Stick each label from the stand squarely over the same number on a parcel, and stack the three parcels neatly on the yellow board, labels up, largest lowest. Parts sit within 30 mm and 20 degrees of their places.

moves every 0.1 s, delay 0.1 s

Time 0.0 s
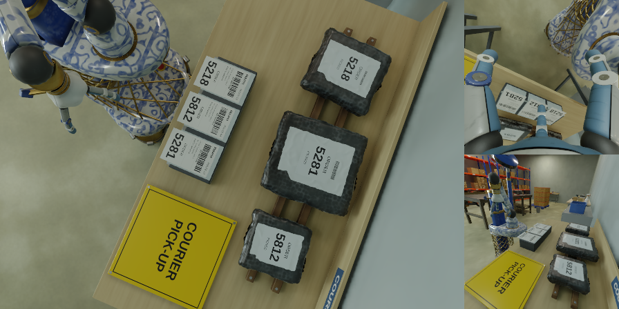C583 R408723318500600499537501593142t500418647i571541647m429541647e374667393

hold
R501500500t500506500i495497500m505497500
R503501499t500512500i490494500m510494500
R503501498i490494500m510494500
Rt500509499i491495499m509495499
Rt500506500i491495500m509495500
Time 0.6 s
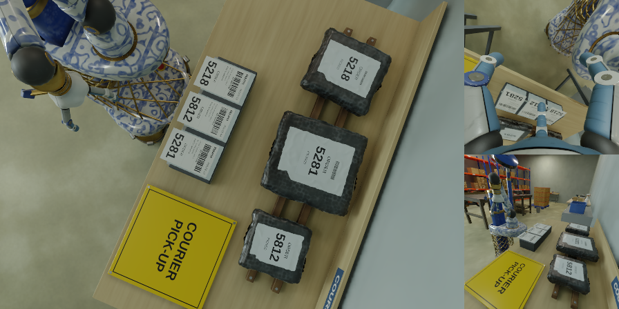C583 R409724318500600499537501593124t500430647i561535647m439535647e375667392

Rt500506500i490495500m510495500
Rt500506500i490494500m510494500
Rt500507500i490494500m510494500
Rt500507500i490494500m510494500
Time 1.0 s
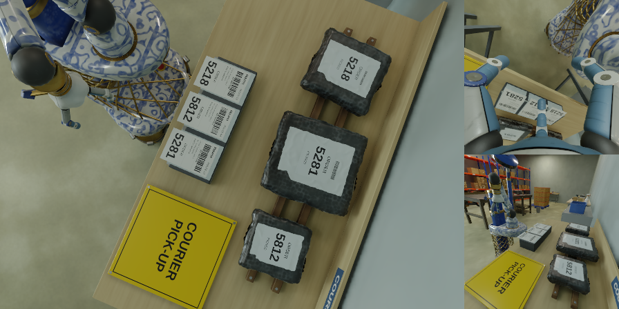C583 R409724318500600499537501593105t500436647i551530647m449530647e375667392

Rt500508500i490494500m510494500e499495500
Rt500508500i490494500m510494500e499490500
R500501500t500509500i490494500m510494500e499488501
Rt500509500i489494500m511494500e499487501
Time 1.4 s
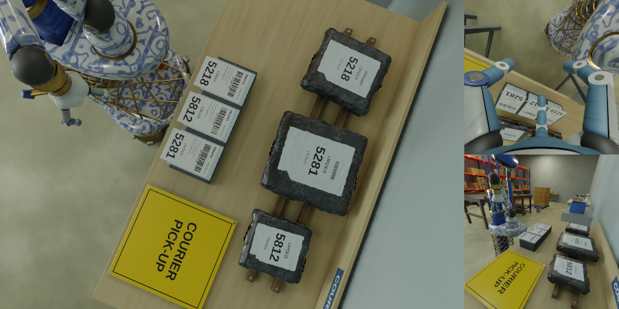C583 R409723318500600499537501593081t500445647i540523647m460523647e375665392

Rt500509500i489494500m511494500e499484500
Rt500512500i489494500m511494500e499481500
Rt500512500i489494500m511494500e500480500
Rt500512500i495497500m505497500e501480499
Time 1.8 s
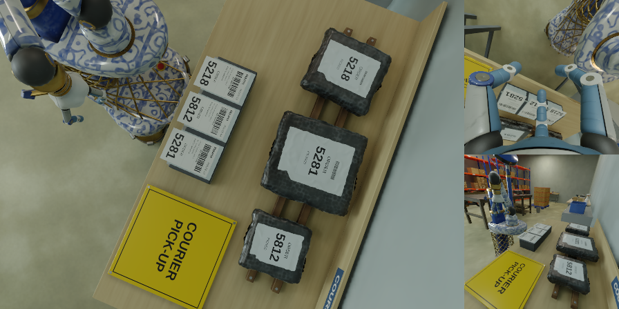C583 R409724318500600499537501593055t500457647i527516647m473516647e375658392

R500500501t500512500i495497500m505497500e501479499
Rt500512500e501479499
Rt500502499i495497498m505497498e502478498
Rt500510496i484491493m516491493e503478497
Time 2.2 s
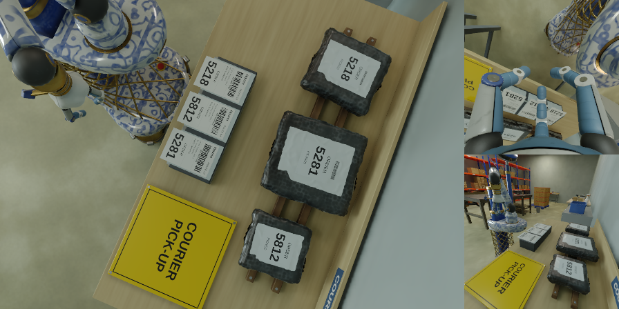C583 R409724318500600499537501593035t500472647i521512647m479512647e376649392

Rt500504500i499499500m501499500e504478497
Rt500508498i493496497m507496497e504481497
R501499500t500496502i507504503m493504503e504484498
Rt500499501e504487498
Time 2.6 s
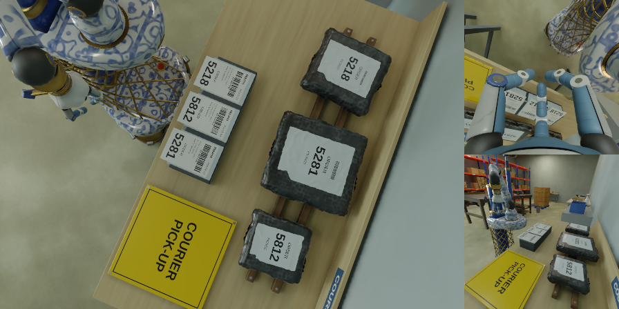C583 R409724318500600499537501593019t500479645i514508645m486508645e377640390

R500499500e503489498
Re502492499
R500499500
hold
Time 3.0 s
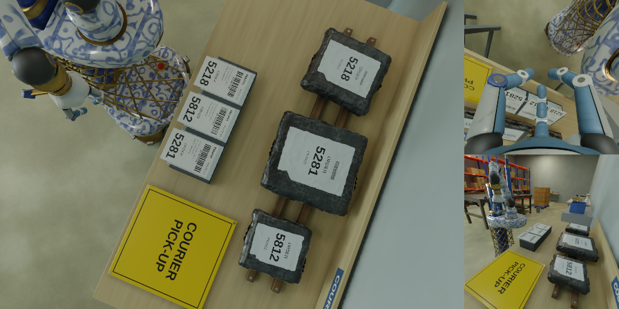C583 R409724318500600499536501593027t500478646i518510646m482511646e379635390

hold
hold
hold
R499500496498502501500m499500500
R496500490494506502500
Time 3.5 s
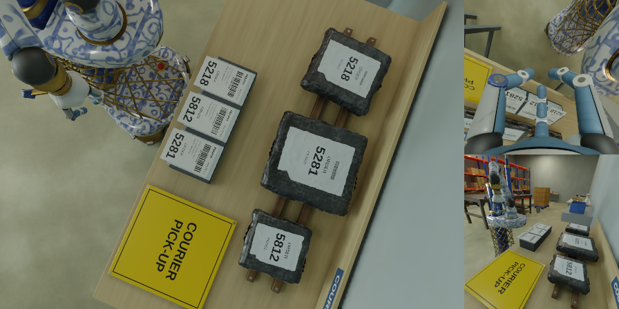C583 R409724318500600499537501593027t500478646i518511646m482511646e379635390

R493500482490511503500
R490500474486516503500
R489499467482519503500i501500500
R488497461477521502500e520495504
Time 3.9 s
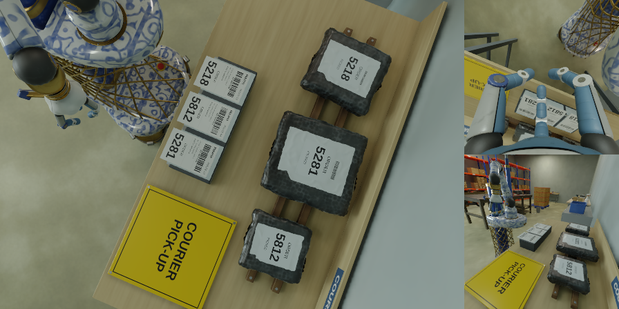C583 R405724308494598483553518583027t500478646i518511646m481511646e382634391

R489496457474522500500e524494503
R492496454472522496500e526495498
R499497453472519491500e527497494
R508500456473515485500e527499489
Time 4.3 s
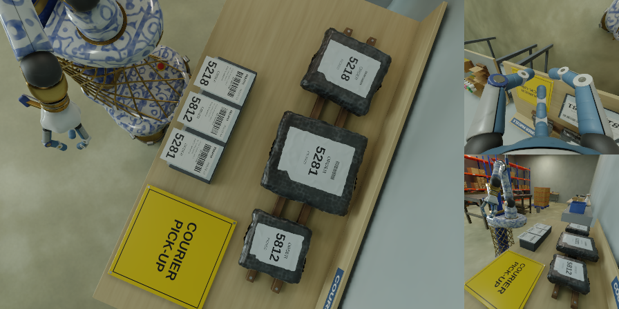C583 R401722288487586451576540550028t500478646i519511646m481511646e393631391

R519506461476511479500
R529514470482507474500
R537521480489503468500
R541526491495501463500e514505468
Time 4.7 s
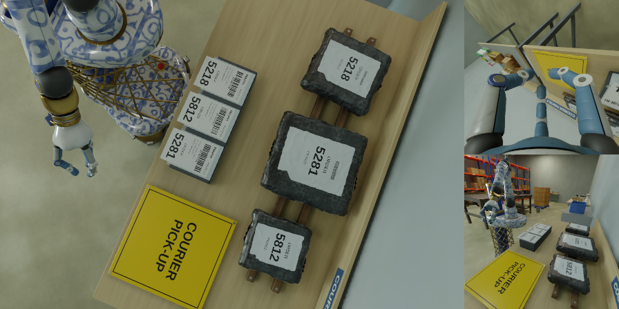C583 R411726273504570428593523527028t500478646i519511646m481511646e404632383

R545530504503499459500e507507465
R546529515509498456500e501509464
R546525525515498455500e497511465
R542517531520498456500e492511467
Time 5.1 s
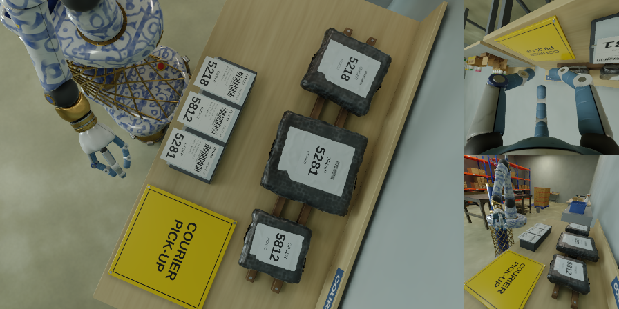C583 R432738276544560434589464526028t500478646i519511646m481511646e408635369

R536507533522497459500e489511470
R530500533522497461500e486512473
R523495530521497465500e486512476
R517491525518497471500e487510481
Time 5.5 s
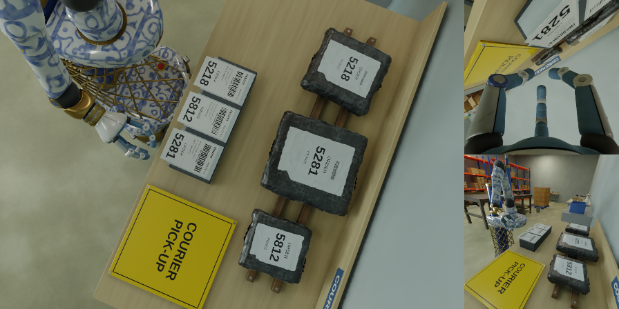C583 R447740290576543452552415507028t500478646i519511646m481511646e404639357

R512490520515497477500e488508485
R507491514510497484500e491506489
R503495508506498491500e495504493
R502498503
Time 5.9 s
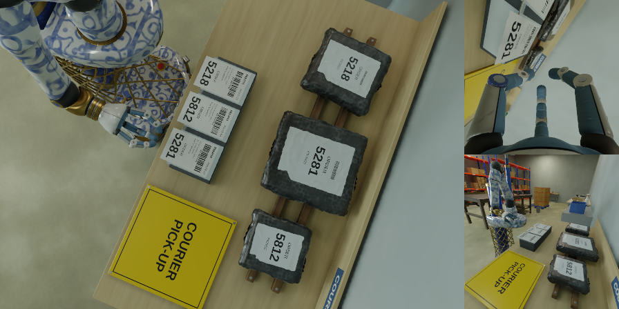C583 R451735298588527461525404491028t500478646i519511646m481511646e400642351

hold
hold
R500502500
R499514501499500498500
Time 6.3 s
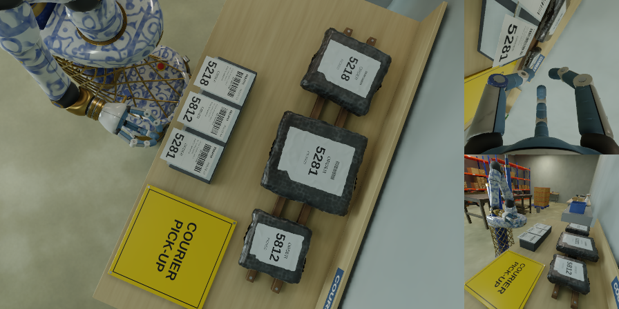C583 R452735298589526462524403490028t500478646i519511646m481511646e399642350

R497527502498500497500
R496537502498500496500
R497541502498499496500
R500536501499500496500
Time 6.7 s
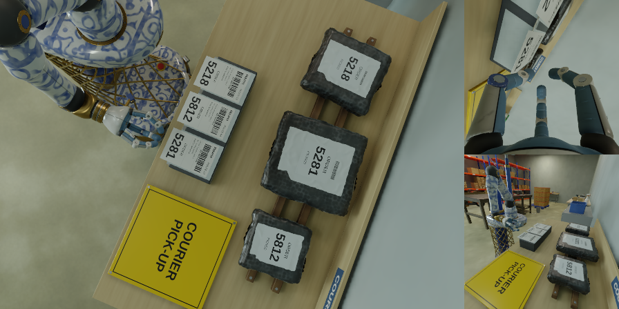C583 R451748299590521462519402492028t500478646i519511646m481511646e397652338

R503526500499500497500
R507515498
R511507495499500499500
R513501494
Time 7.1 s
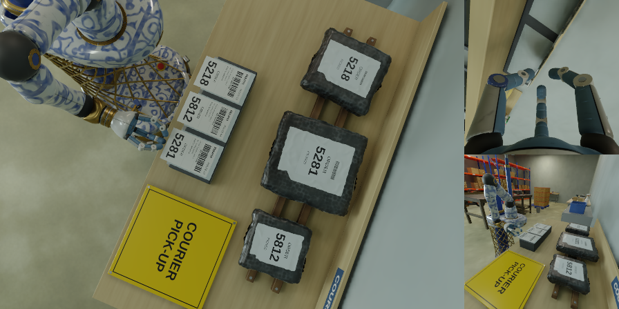C583 R453758298591516462515401494028t500478646i519511646m481511646e395665325

R513500495
R508499498
hold
hold
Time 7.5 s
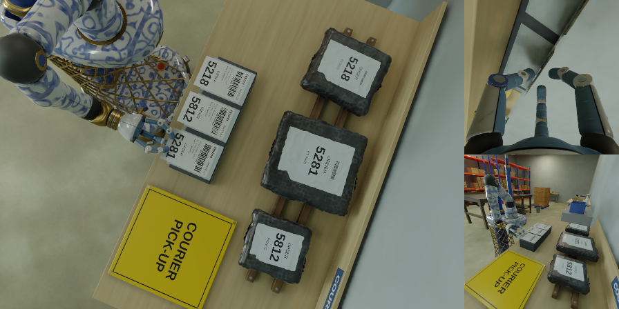C583 R457758297591516461515401494028t500478646i519511646m481511646e398666324

Rt500502500i498499500m502499500
R500500499t500505500i496498500m504498500
hold
R500501500t500505500i496498500m504498500
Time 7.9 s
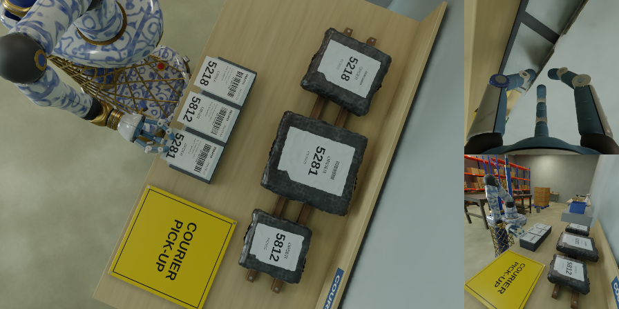C583 R457758296591516461515401494023t500481646i517510646m483510646e398666324

Rt500505500i496498500m504498500
Ri496498500m504498500
Rt500505500i496498500m504498500
Rt500505500i496498500m504498500
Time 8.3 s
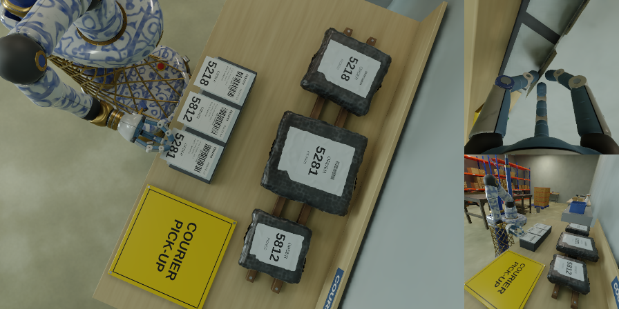C583 R457758297591516461515401494013t500486646i513507647m487507647e398667324

Ri496498500m504498500
Rt500505500i496498500m504498500
Rt500505500i496497500m504497500
Rt500505500i495497500m500499500
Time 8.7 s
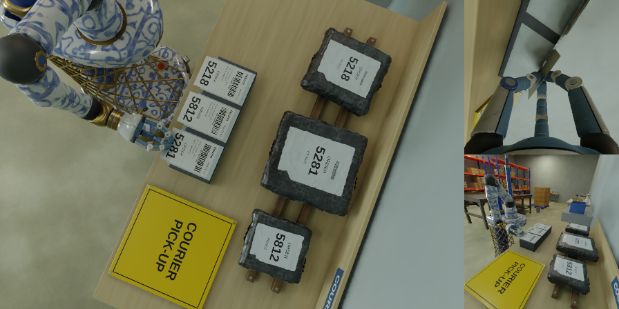C583 R457758297591516461515401494005t500491647i509506647m491506647e398667324

Rt500501499i495496499m500499499
Rt500508496i491494494m509494494
Rt500519488i478486482m524485483
Rt500529479i469480468m533480470
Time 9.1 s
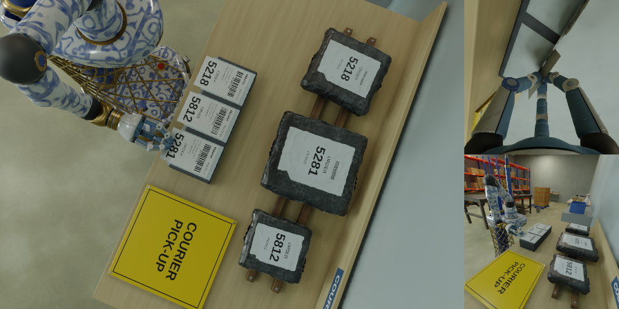C583 R457758297591516461515401494001t500492647i506505647m492506646e398666324

Rt500531476i468479466m533479467
Rt500530477i468480466m533480467
Rt500529478i468480467
Rt500528479
hold
R499501500
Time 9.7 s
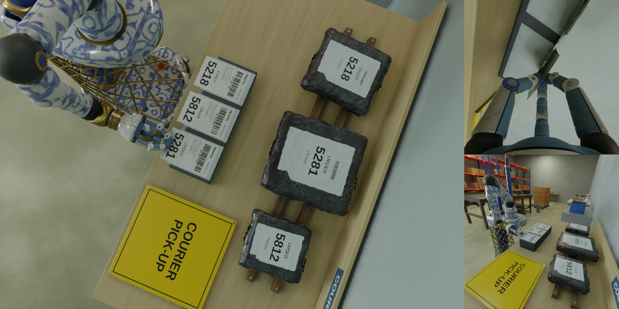C583 R457758296591516461515401494000t500494646i505504645m495504645e398667324

hold
hold
Rm532480468
hold
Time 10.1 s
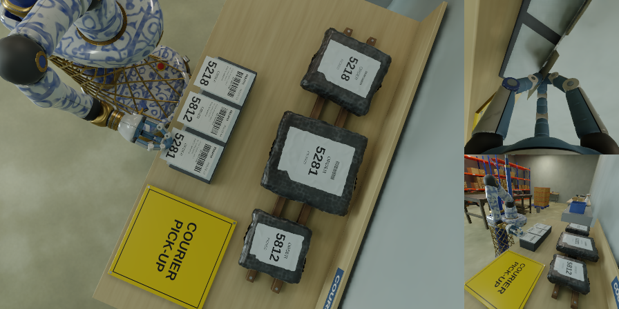C583 R457758296591516461515401494000t500494646i505504645m495504645e398667324

hold
R502488499499500497500
R506476498498500494500
R509471496497500494500
R511470495497500494500
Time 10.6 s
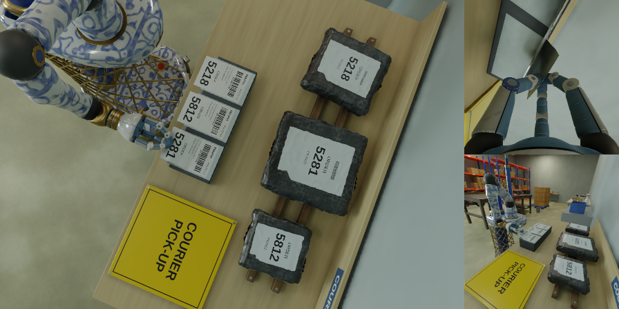C583 R459752296592510461509401496000t500494646i505504645m495504645e398665326

R514468494498500494500
R518467492498500494500
R524465490498500496500
R530466489499500497500
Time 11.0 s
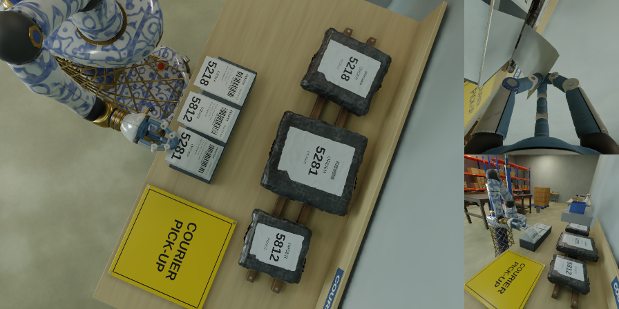C583 R465737293592502461501400500000t500494646i505504645m495504645e400658331

R539473490
R547483493
R552491495500500500500
R554497497500499500500
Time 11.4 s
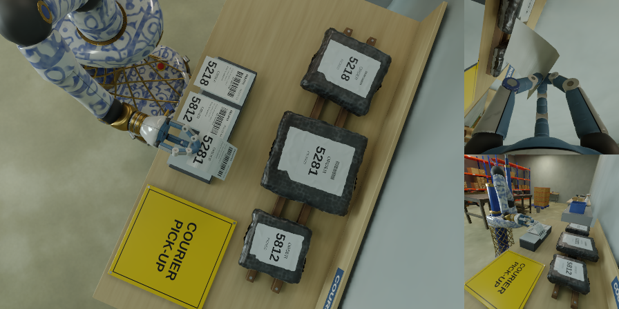C583 R483727289592500461499400500000t500494646i505504645m495504645e407651338

R554500498
R554500498
R554500498500499501500e522511494
R554501498
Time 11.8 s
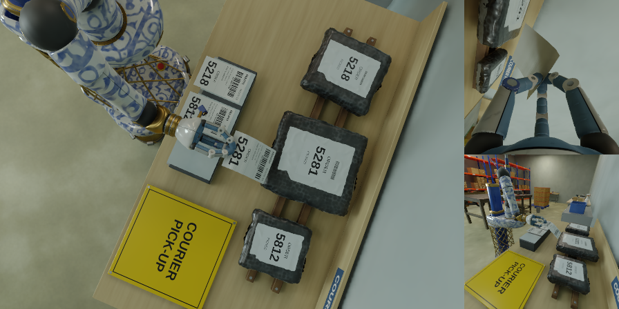C583 R507726288593499463499400500000t500494646i505504645m495504645e418654336

R553501498
R555500498500499500500
R554500498
R554501498
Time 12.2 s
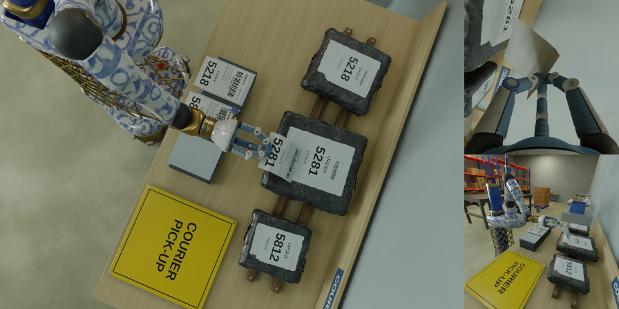C583 R531726287593499464499400500000t500494646i505504645m495504645e428660334

R554501498500499501500
R553501498
R543501498
R531501499
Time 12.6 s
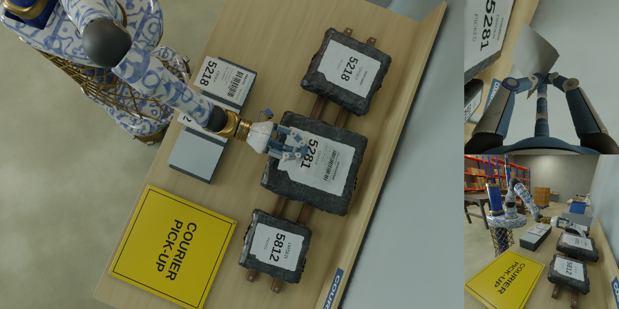C583 R554726286594499466499400500000t500494646i505504645m495504645e441668334

R516501499
hold
R500501500
hold
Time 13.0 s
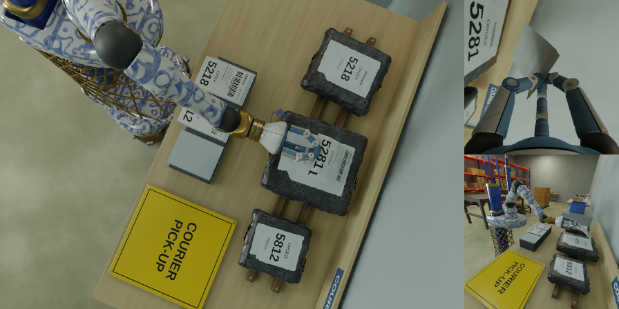C583 R560726286594500465500400500000t500494646i505504645m495504645e445672334

R500503500
R499512500
R498522499
R497526499500500501500
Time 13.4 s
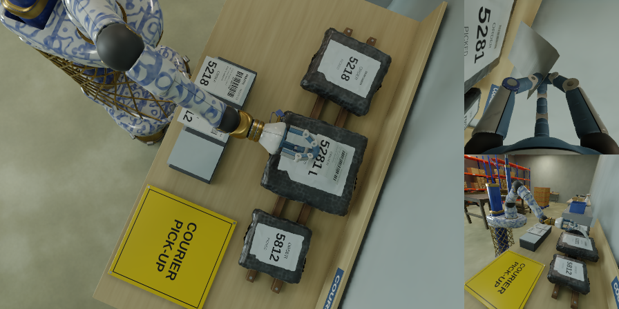C583 R559729286594500465500400500000t500494646i505504645m495504645e446673333

R497525500500500502500
R496517501501500504500
R495510502502500505500
R495506502502500506500
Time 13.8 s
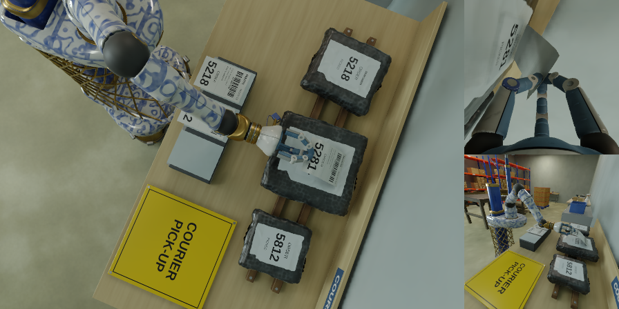C583 R558739286594504465504400499000t500494646i505504645m495504645e448678332

R495505501502500506500
R495506502503500506500
R495505502503500506500
R496504501502500506500
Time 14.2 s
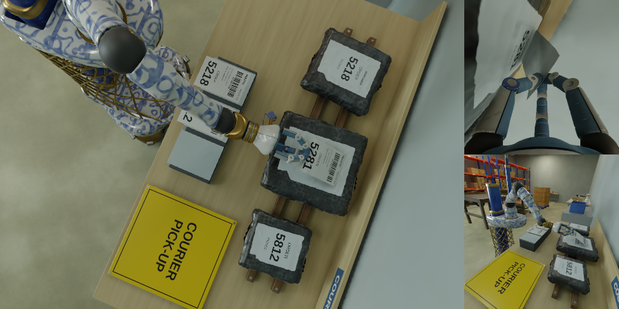C583 R556742287593513466513401495000t500494646i505504645m495504645e446675333

R497505501502500506500
R498505501502500506500
R498504501502500507500
R497504501503500506500
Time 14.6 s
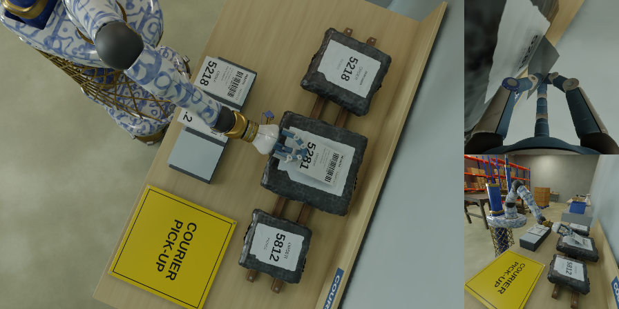C583 R555744287591523466521403493000t500494646i505504645m495504645e446672334

R497504501503500506500
R498504501502500506500
R499503501502500507500t500522485i474484477m526484478
R500502500503500509500t500508496i490494494m510494494
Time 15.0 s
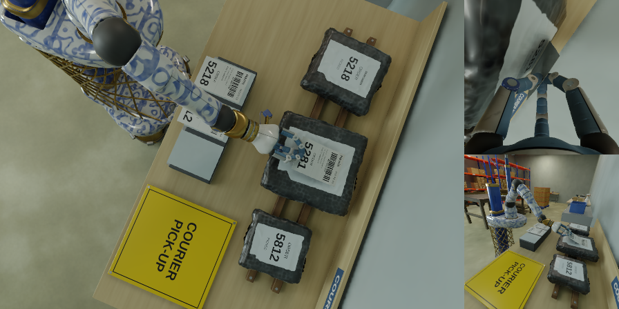C583 R553746288589532467530405489000t500494646i505504645m495504645e445670335

R501500500505500512500t500499500i501500500m499500500
R503498499505500513500t500499500i501501500m499501500
R504497499505500513500t500498499i501501499m499501499
R504499498505500513500t500498499i501501499m499501499
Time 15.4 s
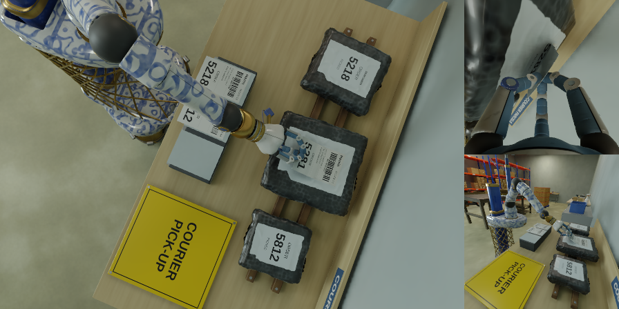C583 R554747287582549470546413483001t500492646i507505646m493505646e444668336

R504500498505500513500t500494500i504502500m496502500
R504502499505500513500t500487500i510505500m490505501
R504502499505500513500t500493501i504501501m496502501
R505501498504500512500t500489500i507503501m493503501
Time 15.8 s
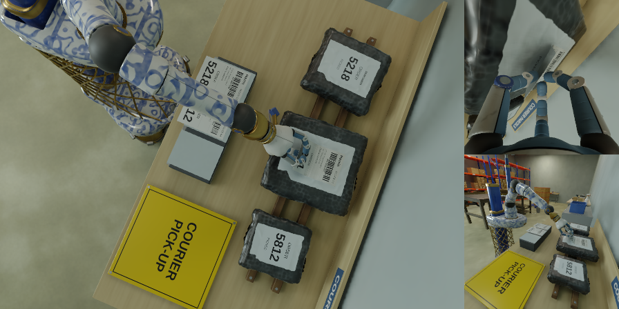C583 R556748287570566474562425477015t500483646i512508646m487508646e442672332

R506498498504500511500t500487500i509505501m491505501
R509496497503500509500t500480499i514508501m486508501
R510494497503500507500t500477498i516509500m484509500
R510493497502500504500t500475497i517509500m483510500
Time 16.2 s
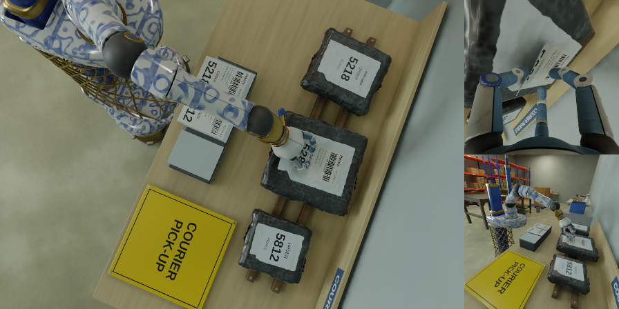C583 R559747286560577478572436474042t500466646i523513647m477514647e448678331

R509493497t500475497i517509500m483510500
R510491497t500475497i517510500m483510500
R510492497t500475497i517510500m483510500
R509491497t500476497i517510500m483509500
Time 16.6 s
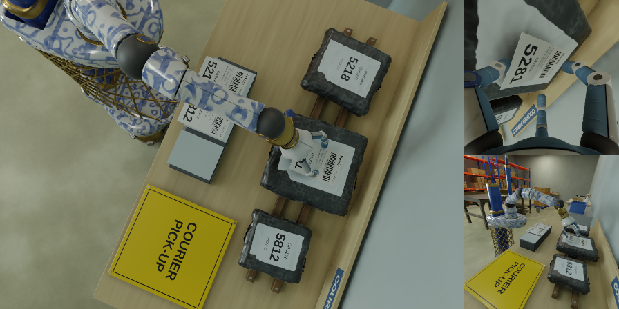C583 R563744284558579479574439473091t500437643i542524647m458525647e453684333

R507492498t500479497i517510500m483509500
R505494498t500479496i517510499m483509499
R502496499t500481496i516509499m484509499
R500498500t500501505
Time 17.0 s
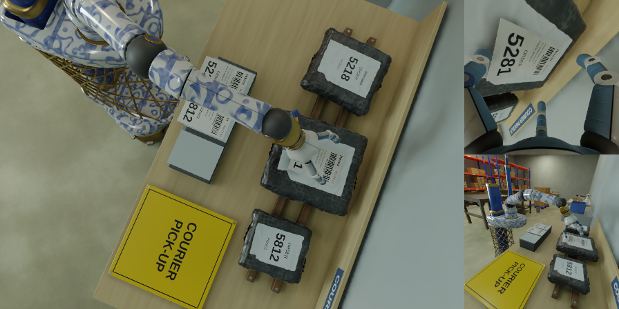C583 R566741283558579479574438473142t500406639i565538647m435538647e457687334

R497499501t500510508
R493499502t500513507
R492498503t500507503
R491497503t500503501
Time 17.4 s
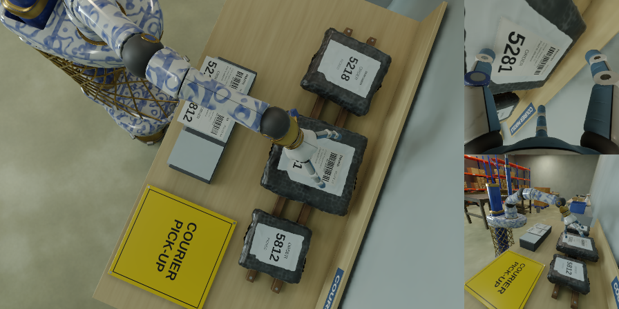C583 R564741284558579478574438473142t500416646i571541646m429541646e455685334

R492498503
hold
hold
R500500501
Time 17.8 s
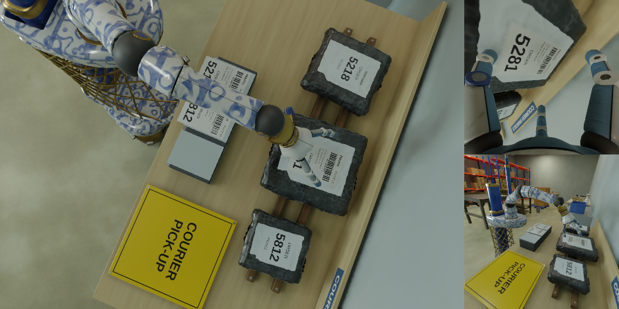C583 R561740285558579478574438473142t500418646i571541646m429541646e452681333

hold
hold
R502491498498500495500
R504483496495500489500
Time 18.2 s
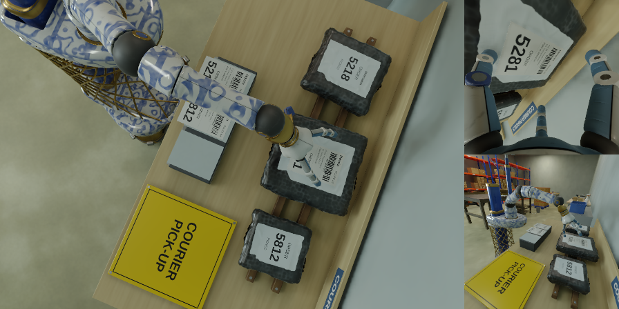C583 R561740285558578478573438473142t500418646i571541646m429541646e452681333

R508482495494500485500
R514486493494500483500
R522491491494500482500
R527495490494500482500
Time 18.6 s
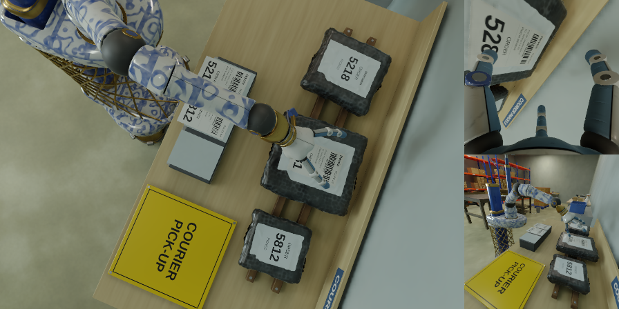C583 R567732282574561472557421479142t500418646i571541646m429541646e447677332

R530498489493500482500
R530499489493500482500
R529502490494499485500
R527506491495500488500
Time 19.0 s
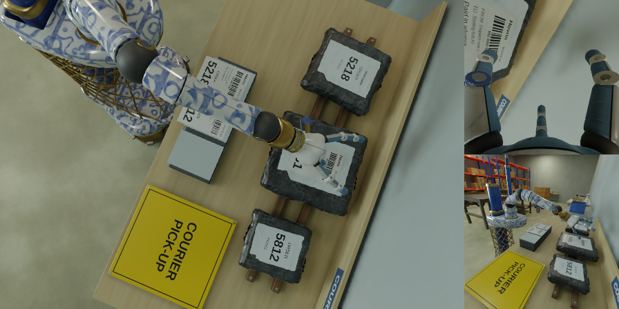C583 R580731277587538468535407487142t500418647i571541646m429541646e452686331

R518511493
R509513497499500497500
R500510500
R494507501
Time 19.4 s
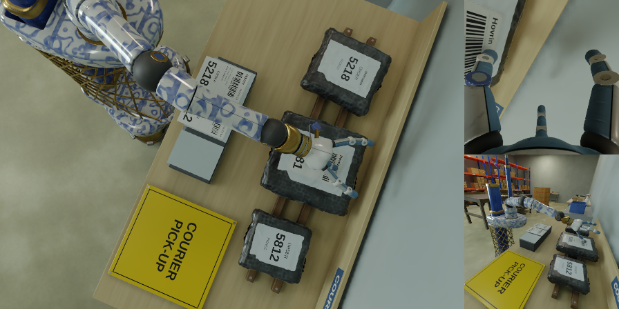C583 R586735275590529467528404490142t500418647i571541646m429541646e458699330

R488502504
R483501506
R479501507
R476501508t500498499
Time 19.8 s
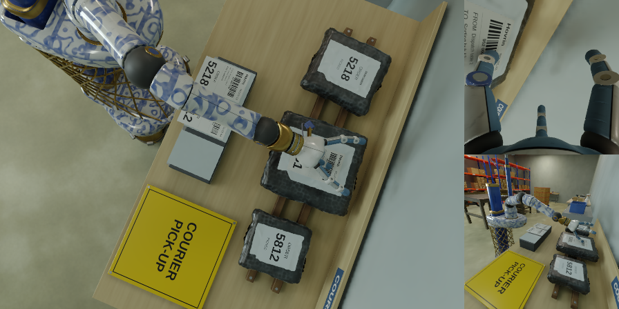C583 R580736277590529467527404490142t500420647i571541646m429541646e455692330

R474501509t500497499
R474500509
R474500509t500496498
R475501509t500496498
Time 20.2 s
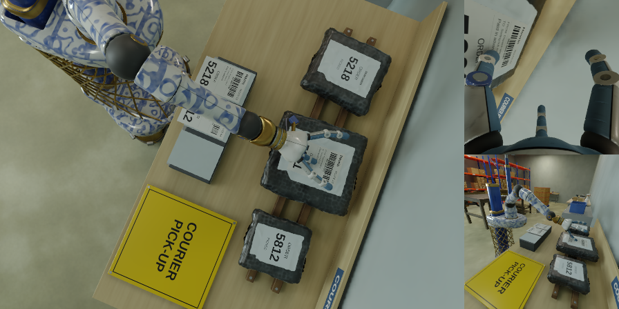C583 R569736281590528467527404490142t500420647i571541646m429541646e448680331

R477501509t500495498
R479500508
R488500504e496489505
R496501501t500494498e501496504
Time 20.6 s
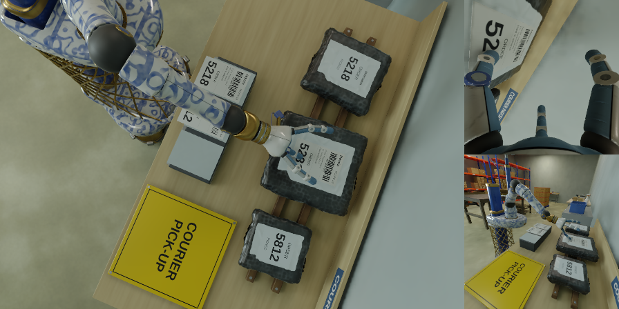C583 R560735284590529467527404490142t500419647i571541646m429541646e442672332

Re501500501
hold
R500499501
R496490502
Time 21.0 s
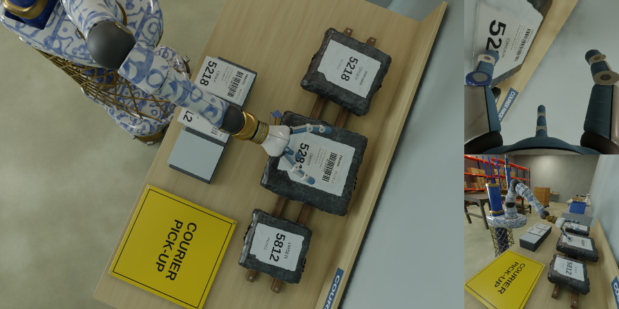C583 R559735285590529467527404490142t500419647i571541646m429541646e442670333

R490481505t500499499i497498500m503498500
R477483512500501500500t500510500i492496500m508496500
R466493519t500515501i489494500m511494500
R460500522500501499500t500513501i490494500m511494500
